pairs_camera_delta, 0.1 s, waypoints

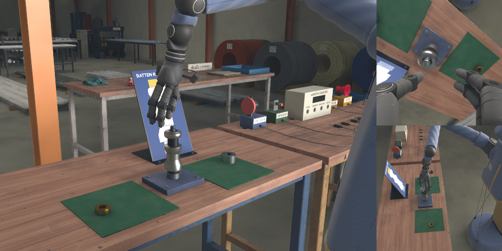R -78 -29 1198, -20 93 30, -34 22 -92, 70, tips 0 -47 176, 15 46 178, -15 45 178. Base. Camera 508, 1 -97 -25

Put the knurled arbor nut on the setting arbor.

position x=-31 y=+22 z=-26 rotation rx=+2.4 ry=-12.3 rz=-5.6 grip=+1 thumb thumb_x=+0 thumb_y=+0 thumb_z=+0 index index_x=+0 index_y=+0 index_z=+0 middle middle_x=+0 middle_y=+0 middle_z=+0 | base forward=+0 left=+0 turn_left=+0.0
